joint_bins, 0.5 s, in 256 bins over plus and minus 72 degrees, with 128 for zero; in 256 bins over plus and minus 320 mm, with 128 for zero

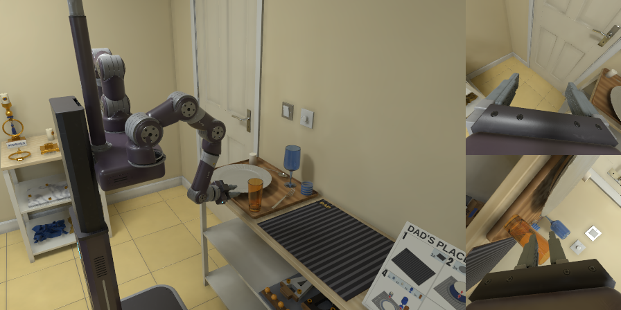R joints -3 68 53 82 -9 -96 35, 458 -136 911, 93 19 -30, 2 80 60, 24. L joints 90 -6 78 95 -66 -54 -165, 224 526 1093, 74 45 -51, 54 -84 4, 94. Torso joints 868. Base. Camera -253 -1268 1674, 48 78 -40, 85 -53 0

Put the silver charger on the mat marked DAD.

79 143 123 110 170 134 210 65 129 128 128 128 127 128 128 255 128 128 128 128
